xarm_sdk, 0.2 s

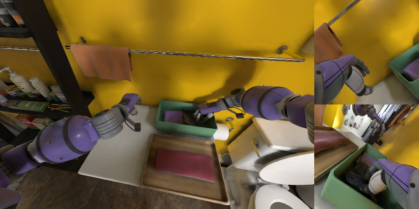R 580 -170 41, 0 14 -99, 0 99 14, 6, tips 20 33 125, 25 55 126, 7 53 125, -11 43 56. L 512 168 161, 48 0 -88, -88 0 -48, 36, tips 15 -21 124, 23 -73 126, 6 -73 125, -10 -40 66. Base. Head 9 45. Camera 174 13 534, 70 11 -70, 16 -99 0
right.set_servo_cartesian([579.7, -169.7, 40.7, 171.7, 0.1, -179.9])
right.set_gripper_position(51)
right.move_thumb(19.5, 33.5, 125.2)
right.move_index(24.6, 55.1, 126.2)
right.move_middle(6.8, 53.3, 124.8)
right.move_ring(-10.8, 42.8, 55.5)
left.set_servo_cartesian([512.4, 167.7, 161.2, -151.1, 0.0, -90.0])
left.set_gripper_position(320)
left.move_thumb(14.8, -21.4, 124.2)
left.move_index(23.5, -72.6, 125.8)
left.move_middle(6.2, -72.6, 125.5)
left.move_ring(-9.8, -40.0, 66.1)
base.move(0.0, 0.0, 0.0)
head.move(9.2, 44.6)

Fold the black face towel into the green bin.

right.set_servo_cartesian([579.5, -170.0, 40.8, 172.2, 0.2, -179.9])
right.set_gripper_position(0)
right.move_thumb(17.3, 55.1, 117.4)
right.move_index(21.5, 42.9, 121.5)
right.move_middle(5.7, 45.7, 120.6)
right.move_ring(-10.8, 42.8, 55.4)
left.set_servo_cartesian([512.4, 167.6, 161.3, -151.1, 0.0, -90.0])
left.set_gripper_position(322)
left.move_thumb(15.0, -21.6, 125.0)
left.move_middle(6.7, -72.1, 125.5)
left.move_ring(-9.9, -40.7, 65.5)
base.move(-0.1, 0.2, 0.0)
head.move(9.3, 44.6)
